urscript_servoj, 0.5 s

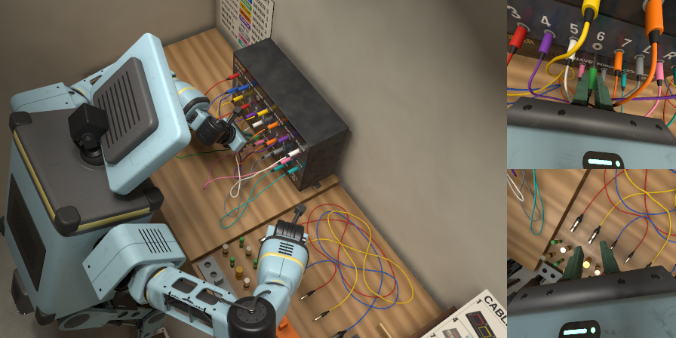R joints -23 119 31 118 102 -42 -2, 474 -306 175, 26 27 -93, 70 -71 -1, 30. L joints 104 26 -99 103 30 -75 91, 601 80 134, 74 0 -67, 0 -100 0, 12. Torso joints 437. Base. Camera 10 -743 1519, 32 43 -84, 84 -53 5
servoj([-0.3963, 2.0813, 0.5331, 2.0546, 1.7726, -0.7402, -0.0272]) # right
rq_move(186) # right
servoj([1.8137, 0.4516, -1.7310, 1.8041, 0.5229, -1.3050, 1.5854]) # left
rq_move(227) # left
set_torso([0.437])
set_base([0.000, 0.000, 0.0000])

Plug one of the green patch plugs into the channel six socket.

servoj([1.8201, 0.4295, -1.7111, 1.7085, 0.5697, -1.2557, 1.5178]) # left
rq_move(254) # left
